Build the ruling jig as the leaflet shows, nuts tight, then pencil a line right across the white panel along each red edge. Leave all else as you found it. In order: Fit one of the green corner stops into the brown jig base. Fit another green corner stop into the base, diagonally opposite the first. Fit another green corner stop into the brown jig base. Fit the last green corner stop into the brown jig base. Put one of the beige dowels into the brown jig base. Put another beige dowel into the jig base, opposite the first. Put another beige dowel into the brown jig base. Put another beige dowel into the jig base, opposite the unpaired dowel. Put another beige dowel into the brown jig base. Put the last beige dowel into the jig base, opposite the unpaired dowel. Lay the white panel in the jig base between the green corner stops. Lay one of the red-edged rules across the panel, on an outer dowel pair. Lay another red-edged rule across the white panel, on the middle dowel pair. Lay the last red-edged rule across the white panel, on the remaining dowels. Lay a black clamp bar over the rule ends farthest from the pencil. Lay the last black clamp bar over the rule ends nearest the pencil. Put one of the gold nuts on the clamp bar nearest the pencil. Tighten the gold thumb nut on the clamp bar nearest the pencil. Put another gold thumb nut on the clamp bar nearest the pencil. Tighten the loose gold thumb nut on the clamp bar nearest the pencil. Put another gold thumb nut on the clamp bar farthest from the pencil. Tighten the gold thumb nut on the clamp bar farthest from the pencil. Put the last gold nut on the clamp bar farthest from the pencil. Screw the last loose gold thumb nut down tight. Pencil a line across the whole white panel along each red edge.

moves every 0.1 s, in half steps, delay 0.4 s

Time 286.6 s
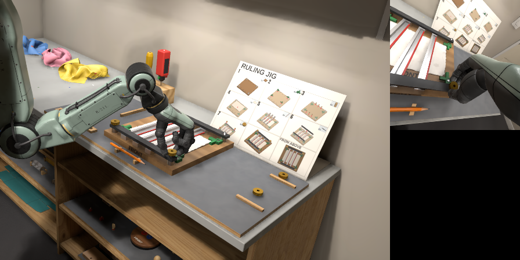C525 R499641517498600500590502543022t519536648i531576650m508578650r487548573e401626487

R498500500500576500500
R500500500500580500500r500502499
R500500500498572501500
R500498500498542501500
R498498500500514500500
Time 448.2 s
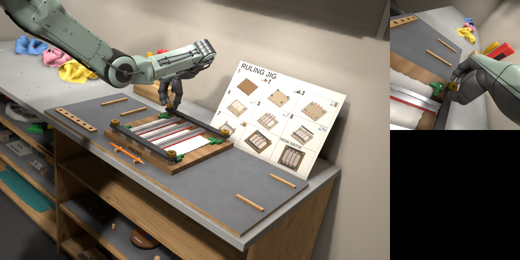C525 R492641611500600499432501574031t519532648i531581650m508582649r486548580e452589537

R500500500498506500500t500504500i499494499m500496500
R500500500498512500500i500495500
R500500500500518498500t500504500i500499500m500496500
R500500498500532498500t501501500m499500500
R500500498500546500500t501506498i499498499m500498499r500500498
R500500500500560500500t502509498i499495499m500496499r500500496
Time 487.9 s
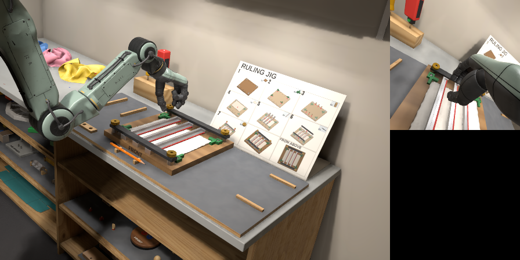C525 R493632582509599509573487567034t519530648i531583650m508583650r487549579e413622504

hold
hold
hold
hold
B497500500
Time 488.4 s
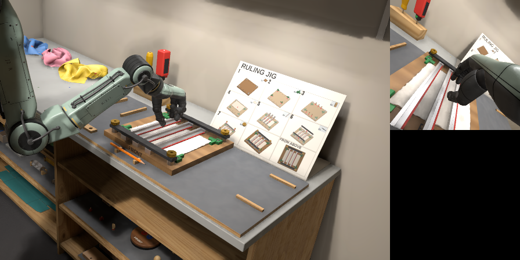C525 R493636563514598516565479573033t519530648i531583650m508583650r487549579e403626492

B487500500
B473500500
B461500500
B453500499
B450500499
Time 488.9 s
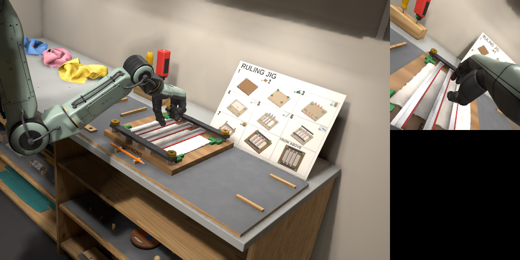C525 R493636563513598515565480573033t519530648i531583650m508583650r487549579e403626492

B453500500
B459500500
B468500500
B481500500
hold
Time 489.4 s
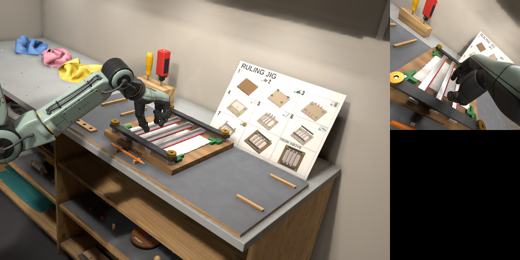C525 R479636546513598515565480573033t519530648i531583650m508583650r487549579e389626476

hold
hold
hold
hold
R490502483497502495500t500502500i500498500m500497500
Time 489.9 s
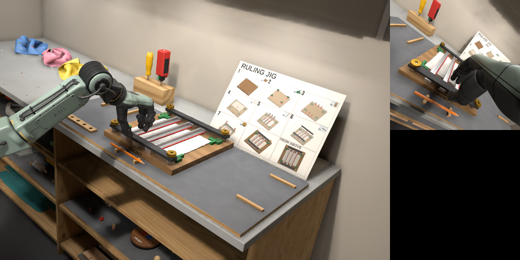C525 R470635535514598516565479573033t519530648i531583650m508583650r487549579e380626465

R481510468494504492500t500505500i500495500m500493500
R474522463492506490500t500509500i500491500m500495500
R474532463492506490500t500503500i500496500m500495500
R483524475t500503500i500496500m500495500
R496508493497500497500t500503500i500497500
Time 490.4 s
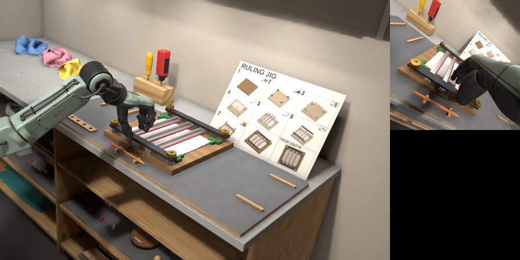C525 R470636534515598514565479573033t519531648i531582650m508582650r487549579e378626464

Rt500503500
R501500502500500500500i500499500m500498500
R500502500t500499500m501500500
R500514500t500502499i500499499m500499499
R504526501t501509498i499495499m500496498r500500498
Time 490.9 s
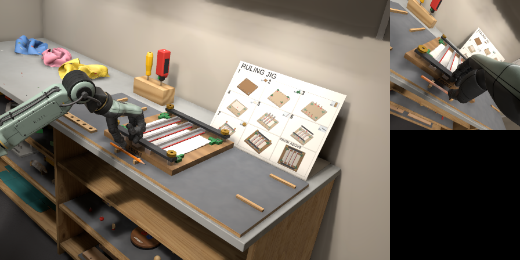C525 R465641527522597509566479572017t519537648i531574650m508573650r487549579e368626458

R504528501t500499500i500501500m499500500r500500501
R502524500t500504499i500499500m500498499r500500499
R500526500t499496501i501502501m500503501r500500501
R498532500
R500528500
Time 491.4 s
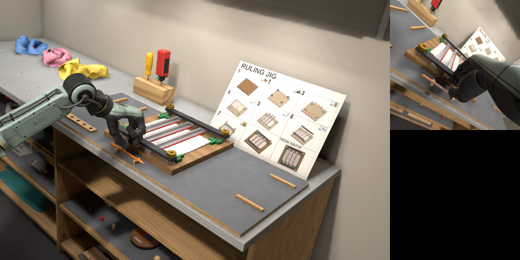C525 R466644527522597509566479572010t520542648i530571649m508571649r487549579e367626458

R500520500
hold
hold
R500504500t500499501
hold
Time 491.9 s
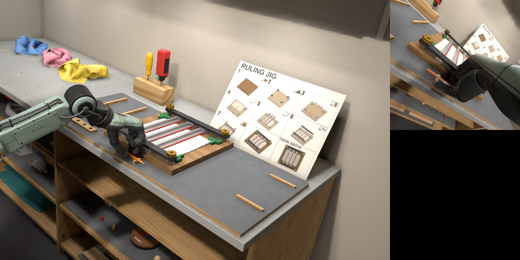C525 R466652527522597509566479572013t519540648i531572650m508572650r487549579e365626457

Ri500498500m500499500
Rt500503500i500495500m500496500
Rt500504500i500495500
Ri500494500m500495500
Rt501499500m500495500
Rt501502499i499498499m500499499
Rt501508498i498496498m500498498r500500498
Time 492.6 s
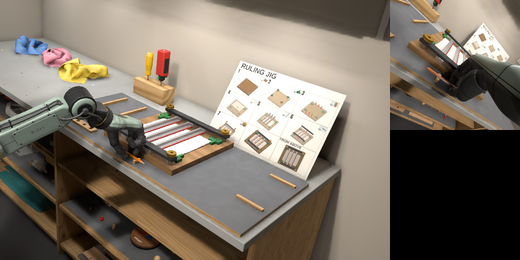C525 R466652527522597509566479572010t519542648i531570650m508571650r487549579e365626456

Rt502514495i498494497m500496497r500500496
Rt502515495i499493497m500495497
Ri499492497r500500497
Rm499494497r500500497
Rt502512496r500500497
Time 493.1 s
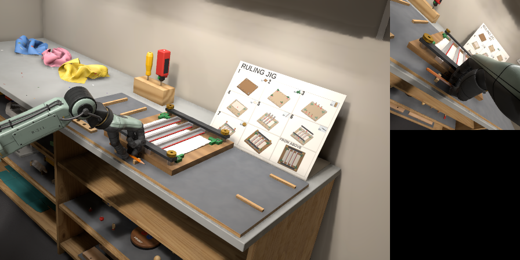C525 R466652527522597509566478572005t519543648i531567650m508567650r487549579e365626456

Rr500501497
Rt502515495i498491497m499492497r500501497
R500498500t503521492i497488495m499489495r500501497
R500490500i497487495r500501497
R500480500t503521492
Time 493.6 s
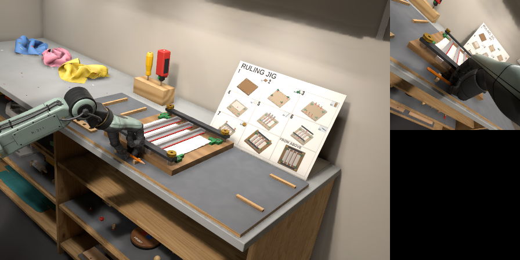C525 R466653527522597509566479572002t519546647i531567650m508568649r487549573e365626456

R501470502500502502500r500501498
R504464509506514510500
R508464518512524517500
R511462523516532520500
R510464525519536523500
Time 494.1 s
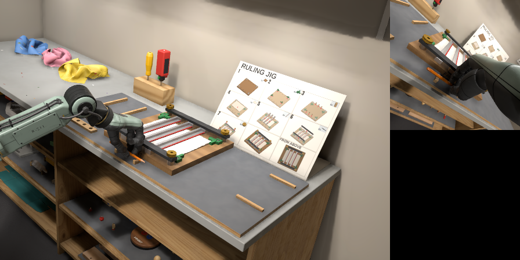C525 R466651527522597509566479572001t519546647i531566650m508568649r487551569e365626457

R510466525521536522500
R510468525524536520500
R508472525524536518500
R506476524525536516500
R507478522528536513500
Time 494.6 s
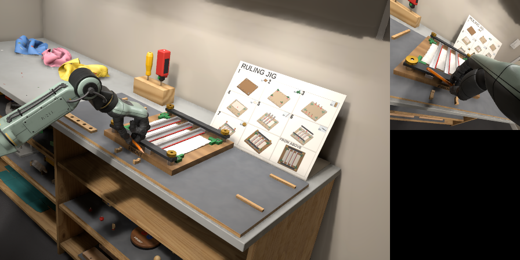C525 R467642532511598515582482555001t519546647i531566650m508568649r487551567e373626461

R507478522528536511500
R504478524531536510500
R504478524531536508500
R504480524530536505500
R504482524531536501500
